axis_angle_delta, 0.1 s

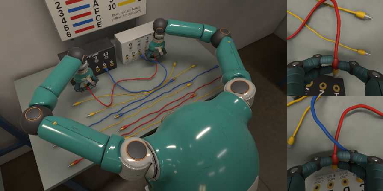R 563 -188 60, 6 -1 -100, 24 97 0, 7, tips 0 -13 129, 12 11 130, -12 11 131. L 554 234 70, 6 1 -100, -19 98 0, 7, tips 0 13 129, 12 -10 130, -12 -11 130. Base. Camera -64 307 850, 46 -31 -83, -53 -85 3

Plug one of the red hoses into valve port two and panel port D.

right position: 1.6 0.1 -1.0; rotation: 0.00 0.00 1.00 9.0; gripper: 0.0; thumb: 0.0 1.1 -0.6; index: 0.0 -0.9 -0.5; middle: 0.0 -1.0 -0.5
left position: 2.4 -1.1 -1.8; rotation: 0.00 -0.06 -1.00 8.5; gripper: 0.0; thumb: 0.0 -1.1 -0.6; index: 0.0 0.9 -0.5; middle: 0.0 1.0 -0.5
base: 0.0 0.0 0.0
